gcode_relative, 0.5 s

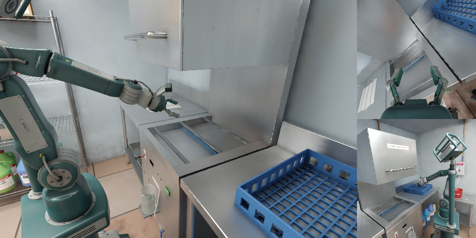R 447 -95 295, 87 -21 -44, -44 -72 -54, 56. Base. Camera 4 -653 541, 58 72 -38, 78 -63 1

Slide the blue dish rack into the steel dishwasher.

G91 G1 X44.4 Y-98.3 Z-51.8 A-5.5 B7.0 C7.1 S56.3
